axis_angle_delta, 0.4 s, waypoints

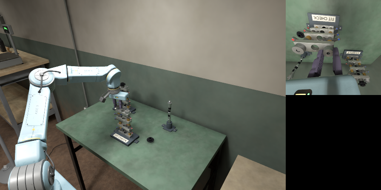R 590 147 205, 1 0 -100, -28 96 0, 24. Base. Camera -26 -592 767, 67 58 -47, 63 -77 -5

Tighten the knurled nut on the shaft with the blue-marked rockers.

position: 0.0 0.1 -0.2; rotation: 0.53 0.83 0.19 0.5; gripper: 3.4
base: 0.0 0.0 0.0
